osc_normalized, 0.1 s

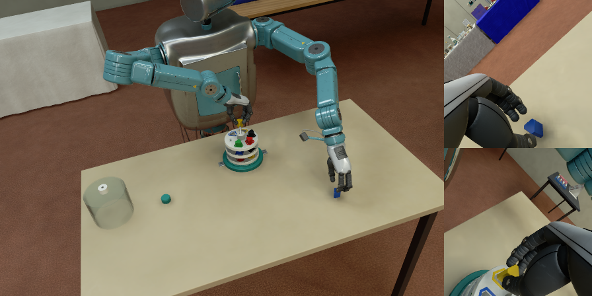R 375 -9 151, -1 -1 -100, 1 100 -1, 12, tips 16 33 124, 24 60 125, 6 59 125. L 731 169 54, -1 0 -100, -100 6 1, 30, tips 15 -24 124, 24 -70 125, 6 -69 125. Base. Camera 1399 -414 941, -74 23 -64, 38 92 -10

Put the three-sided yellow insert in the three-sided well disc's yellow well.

[0.004, 0.010, -0.037, -0.003, 0.016, -0.038, 1.00, 0.000, 0.000, 0.000, 0.000, 0.000, 0.000, 0.000, 0.000, 0.000, 0.000, 0.000, 0.000, 0.000, 0.000, 0.000, 0.37, 0.000, 0.000, 0.000, 0.000, 0.000, 0.000, 0.000, 0.000, 0.000, 0.000, 0.000, 0.000]
